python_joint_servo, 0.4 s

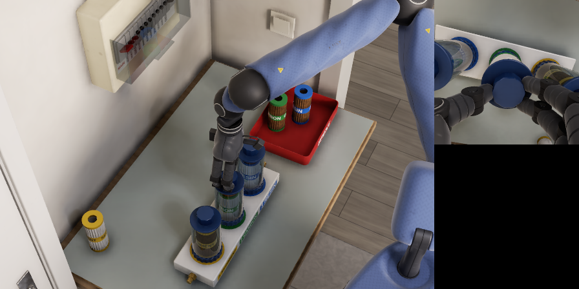R joints 129 17 -100 116 -72 34 63, 575 74 1088, -1 3 -100, -62 79 4, 31, tips 0 -27 176, 15 29 177, -15 24 177. Torso joints 560. Camera -287 648 2472, 54 -34 -77, -55 -84 -1
arm.servo_j([2.250, 0.302, -1.748, 2.023, -1.261, 0.598, 1.104])
arm.gripper.move(0.031)
arm.move_thumb(0.000, -0.027, 0.176)
arm.move_index(0.015, 0.029, 0.177)
arm.move_middle(-0.015, 0.024, 0.177)
torso.move(0.560)

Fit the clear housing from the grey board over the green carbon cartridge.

arm.servo_j([2.214, 0.316, -1.692, 2.047, -1.313, 0.554, 1.905])
arm.gripper.move(0.017)
arm.move_thumb(0.000, -0.001, 0.165)
arm.move_index(0.015, 0.005, 0.170)
arm.move_middle(-0.015, 0.005, 0.171)
torso.move(0.559)
